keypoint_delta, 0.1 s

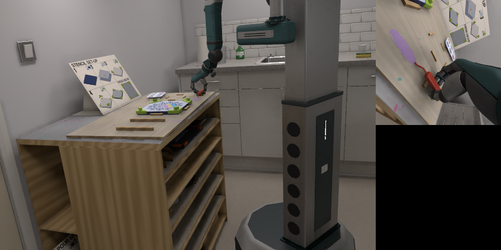R 40 345 1830, 12 92 38, -96 2 27, 23, tips 16 28 124, 24 67 125, 6 65 125. Base. Camera 1227, -3 28 96, 100 9 0

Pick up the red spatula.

R500499500492501502507501498t500504500i500495500m500495500 B500500500
